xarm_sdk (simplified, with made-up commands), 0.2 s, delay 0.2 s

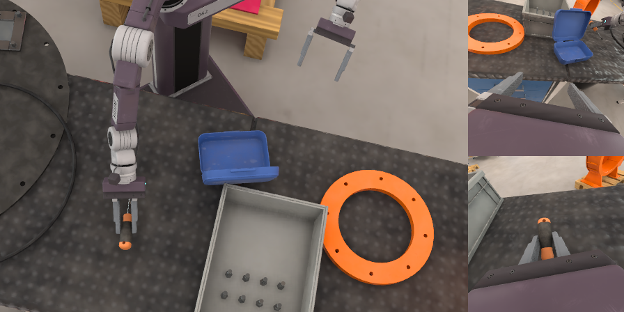R 550 -603 46, 67 -38 -64, -50 -86 -1, 32. L 452 118 159, 42 -63 -65, -83 -56 0, 110. Camera 999 -709 1576, -28 29 -91, 55 83 9
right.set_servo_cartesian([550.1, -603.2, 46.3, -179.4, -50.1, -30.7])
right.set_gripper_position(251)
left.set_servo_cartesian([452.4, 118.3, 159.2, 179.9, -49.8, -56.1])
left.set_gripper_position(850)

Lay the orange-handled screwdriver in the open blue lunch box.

right.set_servo_cartesian([517.0, -528.8, 81.1, -179.5, -50.6, -17.0])
right.set_gripper_position(175)
left.set_servo_cartesian([452.0, 118.8, 159.6, 179.9, -49.8, -56.1])
